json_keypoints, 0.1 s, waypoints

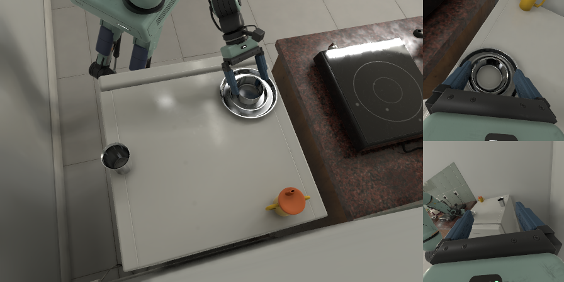R 244 -64 320, 40 91 -7, 89 -41 -20, 94. L 87 631 65, 34 64 -69, 88 -47 0, 94. Camera 576 733 768, -36 -14 -92, -51 86 7
{"right": {"points": [195.7, -173.7, 328.4, 193.5, -40.9, 331.1, 295.0, -87.7, 308.8]}, "left": {"points": [46.4, 554.2, 147.1, 137.5, 604.2, 64.3, 37.3, 658.0, 64.8]}}

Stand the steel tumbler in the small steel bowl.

{"right": {"points": [195.6, -174.2, 328.3, 193.4, -41.4, 331.1, 294.9, -88.2, 308.7]}, "left": {"points": [96.2, 520.5, 195.3, 188.1, 561.1, 108.5, 91.7, 621.4, 109.1]}}
